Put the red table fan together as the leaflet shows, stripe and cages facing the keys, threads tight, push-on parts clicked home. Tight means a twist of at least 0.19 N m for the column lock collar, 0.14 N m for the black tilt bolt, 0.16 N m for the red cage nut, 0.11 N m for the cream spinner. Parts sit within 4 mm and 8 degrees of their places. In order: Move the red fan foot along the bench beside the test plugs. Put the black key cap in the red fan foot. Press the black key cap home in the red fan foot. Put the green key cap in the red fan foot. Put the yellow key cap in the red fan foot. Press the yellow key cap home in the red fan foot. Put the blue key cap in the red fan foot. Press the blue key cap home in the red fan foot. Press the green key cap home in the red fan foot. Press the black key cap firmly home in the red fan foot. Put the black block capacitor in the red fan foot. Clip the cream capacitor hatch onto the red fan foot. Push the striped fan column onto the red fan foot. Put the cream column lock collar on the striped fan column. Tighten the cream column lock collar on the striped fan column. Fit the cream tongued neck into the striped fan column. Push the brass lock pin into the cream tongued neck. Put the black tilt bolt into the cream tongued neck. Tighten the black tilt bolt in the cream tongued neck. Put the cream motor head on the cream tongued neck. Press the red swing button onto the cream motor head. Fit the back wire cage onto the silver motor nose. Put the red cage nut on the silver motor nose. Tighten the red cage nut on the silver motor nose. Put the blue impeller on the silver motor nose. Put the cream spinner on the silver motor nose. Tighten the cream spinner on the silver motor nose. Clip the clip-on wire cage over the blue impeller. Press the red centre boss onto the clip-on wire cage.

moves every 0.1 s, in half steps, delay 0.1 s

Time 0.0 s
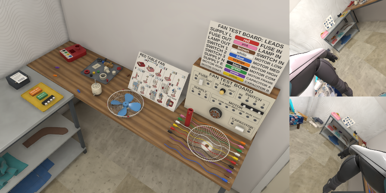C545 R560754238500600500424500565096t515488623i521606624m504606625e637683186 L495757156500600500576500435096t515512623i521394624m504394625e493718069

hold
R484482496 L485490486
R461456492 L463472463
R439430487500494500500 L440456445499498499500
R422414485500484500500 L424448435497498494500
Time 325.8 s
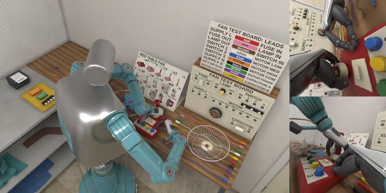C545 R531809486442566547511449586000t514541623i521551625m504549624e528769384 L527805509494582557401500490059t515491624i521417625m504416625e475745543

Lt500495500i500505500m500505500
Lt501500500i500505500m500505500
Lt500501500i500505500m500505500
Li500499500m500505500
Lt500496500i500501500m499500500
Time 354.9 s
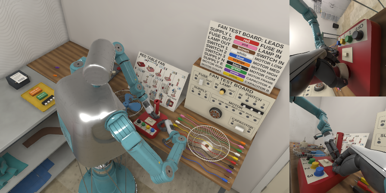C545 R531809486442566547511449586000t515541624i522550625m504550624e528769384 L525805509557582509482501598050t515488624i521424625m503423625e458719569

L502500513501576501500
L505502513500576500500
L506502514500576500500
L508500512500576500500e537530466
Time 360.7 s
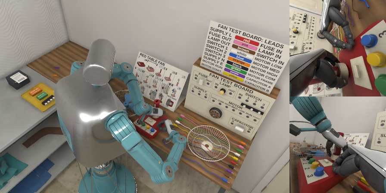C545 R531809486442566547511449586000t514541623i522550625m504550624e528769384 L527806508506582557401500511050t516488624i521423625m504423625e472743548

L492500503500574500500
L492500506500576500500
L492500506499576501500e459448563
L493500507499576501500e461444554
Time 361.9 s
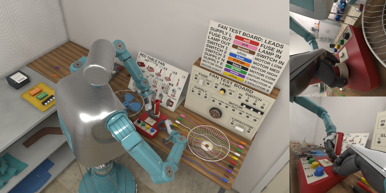C545 R531809486442566547511449586000t514541623i522550625m504550624e528770384 L525806510556581486524500597050t516487624i522422625m504422625e462716566

L507500510501576501500e531536469
L507500510501574501500e537544460
L509500508501562501500e536542457
L507500507500548500500e530538462
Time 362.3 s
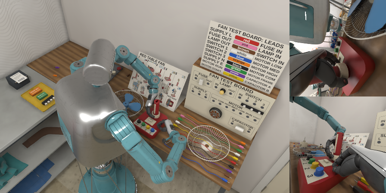C545 R531809486442566547511449586000t514541623i522550625m504550624e528769384 L525806511541582460570500571050t516487624i522422625m504422626e470724559

L504500504500526500500t498489499e515522478
L504500501500508500500
hold
hold
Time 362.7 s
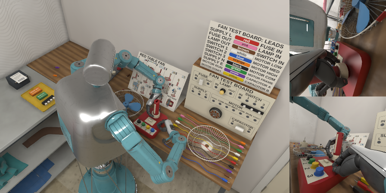C545 R531809486442566547511449586000t514541623i522550625m504550624e528769384 L525806511536582455578500562051t515487624i521421625m504421626e472727556

Lt500492499i499505499m500504499
Lt500497500i500502500m500501500
Lt500501500i500499500m500499500
L501500501500500500500t500502500m500499500
Lt500502500i500499500m500499500
Lt500503500i500498500m500498500
Lt500505500i500494500m500494500
Lt500503500
hold
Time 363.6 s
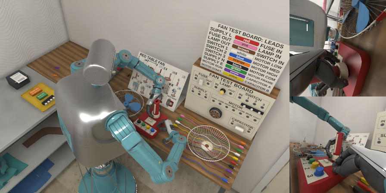C545 R531809486442566547511449586000t514541623i522550625m504550624e528769384 L526806511536582455578500562061t515492624i522416625m504416626e472727556

Li500499500
L500500500500498500500
L499500499500482500500e478504524
L498500496500462500500
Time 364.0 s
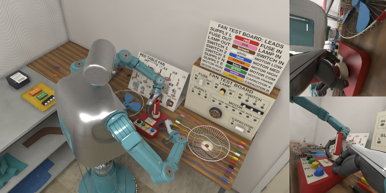C545 R531809486442566547511449586000t514541623i522550625m504550624e528769384 L526806511538582457575500566064t515493624i522414625m504414626e470727558

L496502496500442500500
L495502493500430500500
L497500492500426500500
L497498492500424500500
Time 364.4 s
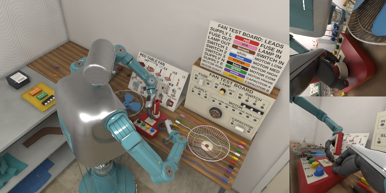C545 R531809486442566547511449586000t514541623i522550625m504549624e528769384 L525806510554582480536499593064t515493624i522414625m504414626e460723568

L498498490499424499500
L500498489499424499500
L504500490500424500500
L507500493500424500500e534486472
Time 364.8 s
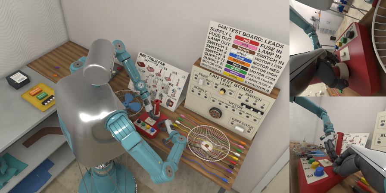C545 R531809486442566547511449586000t514541623i522550625m504550624e528769384 L525806509556582512479500598064t515493624i522414625m504414626e462715567

L505500494500424497500e522520482
L504500496501424499500e512556487
L507500495501424501500
L508500494501424501500
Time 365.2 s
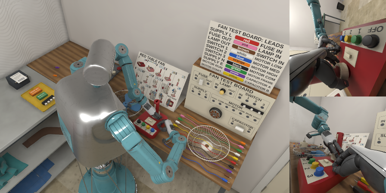C545 R531809486442566547511450586000t514541623i522550625m504549624e528770384 L526806509540582540430500571064t515493624i522414625m504414626e467723562

Rt501503500 L511500494501424499500e521582457
L513500495501424499500e511598453
Ri499496499 L511502500501424499500
L511500500501426499500
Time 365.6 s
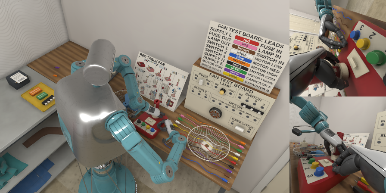C545 R531809486442566547511450586000t515541624i522550625m504549624e528769384 L526806509512582556403499522064t515493624i522414625m504414626e471740551

Rt501503499i499497499 L510500498501436499500
L508500500501450499500t500497500i499503500m500503499
L506500503501472499500t500494500i499506500m500505499
Lm500505500
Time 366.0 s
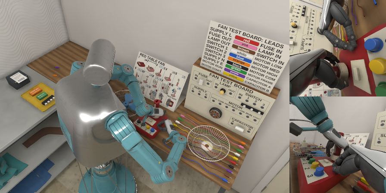C545 R531809486442566547511449586000t514541624i521550625m504550624e528769384 L527806509491582557401499486058t516490624i521417625m504416625e475746541

Lt500495500i500505500m500505500
Lt500501500i500505500m500505500
Li500505500m500505500
Lt500499500i501500500m500499500
Lt500493500i500502500m500500499
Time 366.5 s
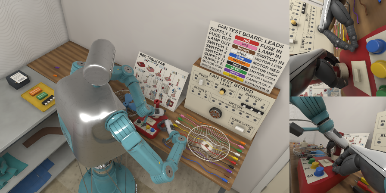C545 R531809486442566547511449586000t514541624i521550625m504550624e528769384 L527806509492582557401500486051t516488624i521422625m504421625e475746541

Rt501502499 Lt500488499i500504499m500501499
Lt500487498i500507499m500504499
L501500499500502500500t500488499m500504500
L500500500500516500500t500488499i500508499m500505500
L497500500500532500500e493480531
L496500502500546500500t501487499
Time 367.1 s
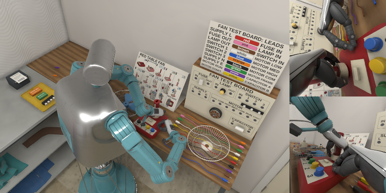C545 R531809486442566547511449586000t514540624i521550625m504550624e528769384 L527806509498582558400500497050t515487624i521423625m504422625e474744544

L494500500500556500500
Ri500498499 L493500502500562500500
L494500503499564501500e468458558
L494500503499562501500
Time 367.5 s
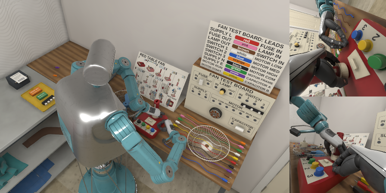C545 R531809486442566547511449586000t514541624i521550625m504549624e528769384 L526806509523582553409500540050t516487624i521423625m504422625e468737556

L495500506500562500500
L495502506500562500500e467458545
L495502506500562500500e472454539
L496500507499564501500
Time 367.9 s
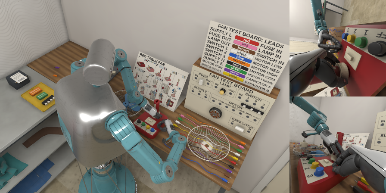C545 R531809486442566547511449585000t514541624i522550625m504550624e528769384 L526806509545581537436500577049t516487624i521423625m504422625e461728566

L498500509499564501500
L498500509500562500500
L499502510500562500500
L500502508499562501500
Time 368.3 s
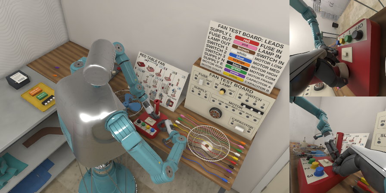C545 R531809486442566547511449586000t514541624i522550625m504550624e528770384 L525806509557581513479500598049t516487624i521423625m504422625e458720569

L502500510500562503500
L502500510501562501500
L503502508500562500500t497488498
L503502508500564500500
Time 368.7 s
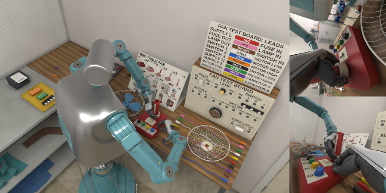C545 R531809486442566547511449586000t514541624i522550625m504550624e528770384 L525806510556582487524499597049t519486624i521421625m504422626e463716566

L505502507500564500500e524528476
L506502505499564501500t494490499i500509499m501505498e522542474
L507502507499560501500e531542463
L510502501499546499500t490491499m501507498e527536468
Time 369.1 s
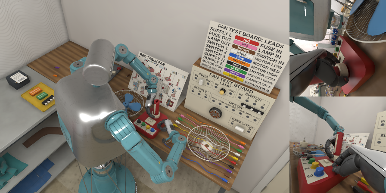C545 R531809486442566547511450586000t514541624i522550625m504549624e528769384 L525806511544582463564500577048t520485624i521422625m504421625e468722561

L508502500498530496500e512528481
L504502501498516496500
hold
Lt491491499m502507498
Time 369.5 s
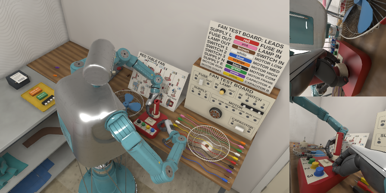C545 R531809486442566547511449586000t514541624i522550625m504549624e528769384 L525806511540581457574499567048t519485624i521422625m503421626e469726559

Rt501503499
L507502495500502500500t491489498i500509499
L507500495500508503500t491487498i500510499m501508498e509514487
L508500497502516504500t490487498i500511499e515520478
L510500495501520501500
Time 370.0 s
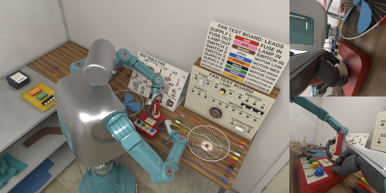C545 R531809486442566547511449586000t515541624i522550625m504549624e528769384 L525806512537582456576500564047t519484624i521423625m505421625e471728557

L508500494500520500500
L508500494499518499500
L508500494499516499500
L507500493499512499500
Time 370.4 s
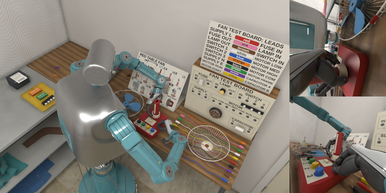C545 R531809486442566547511450586000t515541624i522550625m504549624e528769384 L525806512531582452584500555046t519484624i521423626m504421625e473730553

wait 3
L505502491t494491499i500507499m500507499
Lt497497500i500502500m500502500
Lt500501500i500499500m500499500
Lt500501500i500498500m500499500
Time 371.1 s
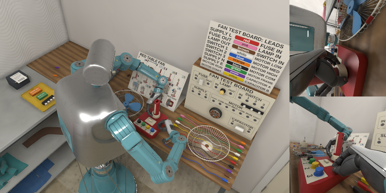C545 R531809486442566547511450586000t515541624i522550625m504549624e528769384 L525806512529582451586500552047t519484624i521423626m504420626e474730552

L504502493t499502500i500498500m500498500
Lt498502500i500498500m500498500
Lt498506500i500493500m500495500
Lt496510500i500490500m500493500
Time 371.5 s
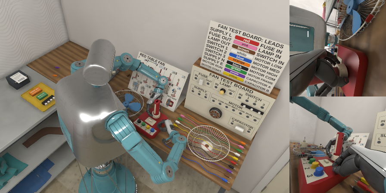C545 R531809486442566547511449586000t515541624i522550625m504549624e528770384 L525806512529582450586500551053t520487624i521420626m505418626e474730551

Lt496509500
Lt497504500i500497499
hold
hold
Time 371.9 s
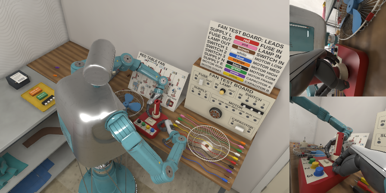C545 R531809486442566547511449586000t515541624i522550625m504549624e528770384 L525806511529582450586500551069t515496624i521412625m504411626e474730551

R506482497499498501500 L492474514t500499500
R514458494496496502500 L483452530t500496500i500504500m500503499
R524446503490492505500 L477448536501504496500t500490500i500510500m500508499
R533450514481486509500 L476460532500508492500t500487500i500513500m500512500
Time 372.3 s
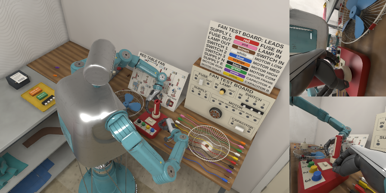C545 R533802486439567543510453588000t515541624i522550625m504549625e532766384 L522798516530582450586499550060t515491624i521417625m505415625e470724558

R542448528469480513500 L477476531501516484500t500488500i500507500m500512500
R546440539458478513500e572438588 L476488532502522477500t500497500i500505500m500505500
R537424542445482512500 L472492537503526473500t500498500i500503500m500504500
R528408537440486510500 L468494538503526473500t500502500i499500500m499500500
